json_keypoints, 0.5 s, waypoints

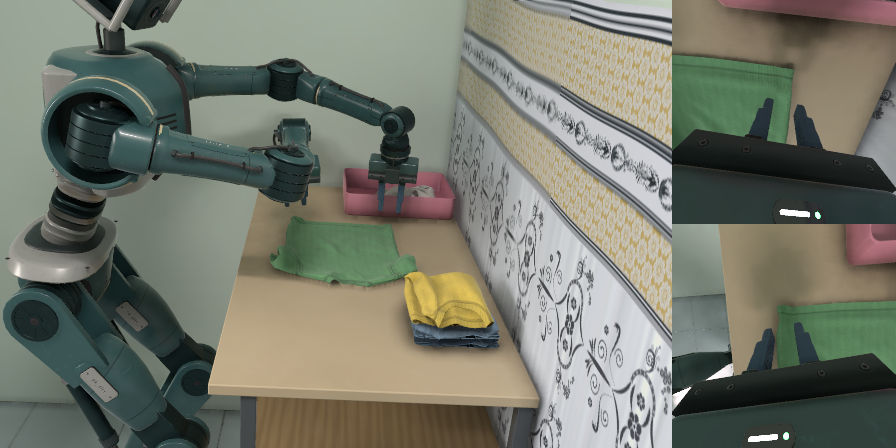R 375 229 77, 5 46 -89, 99 9 10, 29. L 598 214 76, 2 12 -99, 98 -19 -1, 30. Base. Camera 340 -1358 646, 8 93 -37, 100 -6 6
{"right": {"points": [369.3, 174.0, 183.9, 351.1, 226.7, 74.9, 399.3, 230.9, 79.8]}, "left": {"points": [595.8, 200.1, 195.1, 622.4, 209.7, 75.8, 573.1, 219.3, 76.2]}, "base": [0.0, 0.0, 0.000]}

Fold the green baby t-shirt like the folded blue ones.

{"right": {"points": [385.6, 39.1, 204.0, 366.9, 48.3, 83.3, 405.7, 76.9, 89.2]}, "left": {"points": [588.5, 42.7, 208.6, 608.5, 33.8, 87.9, 569.2, 65.1, 89.6]}}
